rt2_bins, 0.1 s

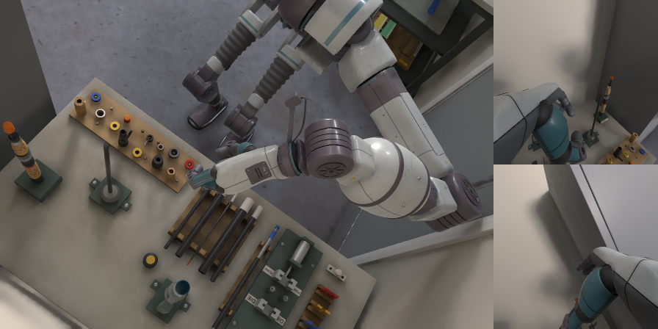R 585 -191 1286, 54 72 -43, 84 -48 25, 119, tips 21 -14 152, 30 130 154, 6 130 155. L 606 198 1117, -4 -55 -83, -99 12 -3, 21, tips 24 -30 133, 25 -87 135, 8 -54 93. Camera 930 294 1957, -41 -4 -91, -62 74 25

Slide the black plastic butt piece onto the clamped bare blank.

0 128 128 128 128 128 128 0 128 128 128 128 128 128 128 128 128 126 126 121 131 127 116 210 128 128 128 128 128 128 128 128 128
